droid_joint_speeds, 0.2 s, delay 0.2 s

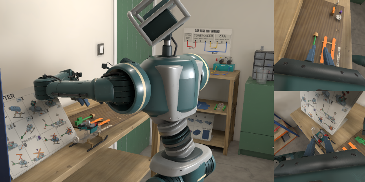R joints 76 26 -72 129 -112 67 26, 339 78 1059, 19 68 -71, 97 -25 2, 29. L joints 85 26 -89 81 -77 55 -29, 551 -7 981, 12 -59 -80, -98 -20 0, 26. Torso joints 407. Base. Camera -645 951 1423, 64 -73 -24, -75 -66 2

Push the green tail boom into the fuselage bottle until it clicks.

[0.00, 0.00, 0.00, 0.00, 0.00, 0.00, 0.00, 0.73, -0.13, -0.18, -0.02, -0.28, -0.01, -0.07, -0.15, 0.76, 0.000, 0.000, 0.000, 0.00]
